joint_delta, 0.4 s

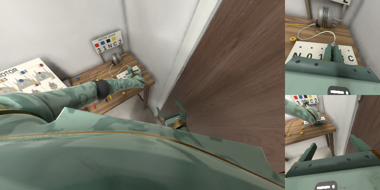R joints -37 -2 -10 119 56 -23 114, 310 -98 131, 84 42 -34, 49 -86 15, 110. L joints 47 4 -86 38 5 -82 -37, 591 220 55, 73 56 -39, 61 -79 0, 10. Torso joints 457. Base. Camera 90 12 674, 43 9 -90, 19 -98 0

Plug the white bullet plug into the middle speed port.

R504494503499496492505500 L500464485418489559502490
